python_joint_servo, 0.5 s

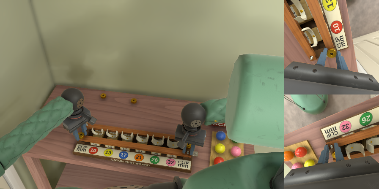R joints 72 31 -98 121 -113 83 -66, 555 4 64, 0 0 -100, 37 93 0, 19. L joints 36 64 -48 109 67 -89 80, 672 445 64, 0 0 -100, -68 73 0, 29. Torso joints 811. Base. Camera -148 223 1022, 74 -4 -67, -6 -100 -1
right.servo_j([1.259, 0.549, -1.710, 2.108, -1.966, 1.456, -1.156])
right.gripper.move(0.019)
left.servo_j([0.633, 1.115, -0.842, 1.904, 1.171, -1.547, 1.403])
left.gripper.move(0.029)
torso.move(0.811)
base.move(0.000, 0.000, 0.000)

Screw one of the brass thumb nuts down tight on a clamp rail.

right.servo_j([1.130, 0.559, -1.570, 2.110, -2.024, 1.559, -0.085])
left.servo_j([0.699, 1.141, -0.932, 1.907, 1.195, -1.507, 0.298])
left.gripper.move(0.019)
